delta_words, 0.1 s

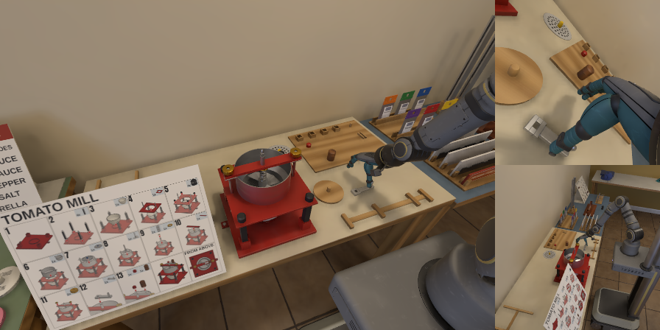R 342 581 552, 0 100 0, -33 0 95, 81, tips 13 -10 103, 17 89 104, 3 89 106. Base. Camera 1409, -4 68 73, 100 6 0

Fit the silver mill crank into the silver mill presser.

R right 9 up 3 near 25 ccw 1t500500500i500500500m500500500
